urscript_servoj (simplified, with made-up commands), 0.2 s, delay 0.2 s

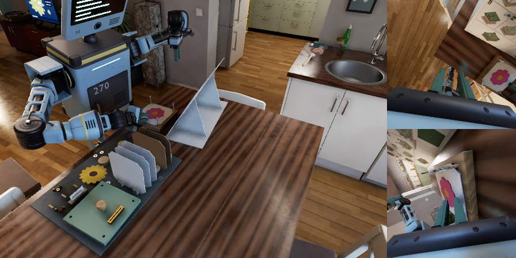R joints 94 47 -96 115 -49 36 30, 371 -24 54, -13 86 -48, 8 -48 -87, 13. L joints 118 72 -71 126 118 -115 -93, 290 334 217, 1 -1 -100, 44 -90 1, 29. Torso joints 508. Base. Camera 1154 -691 780, -46 63 -63, 81 59 0
right: servoj([1.6334, 0.8228, -1.6756, 2.0013, -0.8507, 0.6215, 0.5229])
right: rq_move(225)
left: servoj([2.0622, 1.2591, -1.2363, 2.1927, 2.0524, -1.9992, -1.6232])
left: rq_move(188)
set_torso([0.508])
set_base([0.000, 0.000, 0.0000])

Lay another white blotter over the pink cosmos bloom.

right: servoj([1.7129, 0.7944, -1.7288, 2.0118, -0.8840, 0.6130, 0.6010])
left: servoj([2.0633, 1.2612, -1.2351, 2.1926, 2.0528, -2.0001, -1.6250])
